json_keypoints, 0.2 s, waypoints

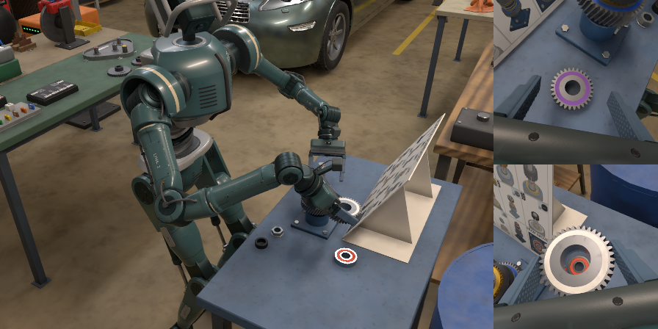R 604 -164 997, 53 49 -69, 69 -73 1, 87. L 442 133 864, 27 -64 -72, -92 -39 0, 88. Base. Camera 894 -1123 1756, -43 72 -54, 86 51 -1
{"right": {"points": [540.6, -223.6, 1079.8, 567.5, -125.3, 996.8, 641.0, -203.2, 997.5]}, "left": {"points": [409.4, 208.8, 950.8, 392.3, 111.6, 863.9, 491.3, 153.7, 864.0]}, "base": [0.0, 0.0, 0.000]}

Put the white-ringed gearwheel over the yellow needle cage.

{"right": {"points": [516.1, -195.5, 1107.2, 534.4, -97.2, 1025.1, 609.2, -158.0, 1025.5]}, "left": {"points": [408.5, 208.8, 950.8, 391.5, 111.6, 864.0, 490.6, 153.7, 864.1]}, "base": [0.0, 0.1, 0.000]}
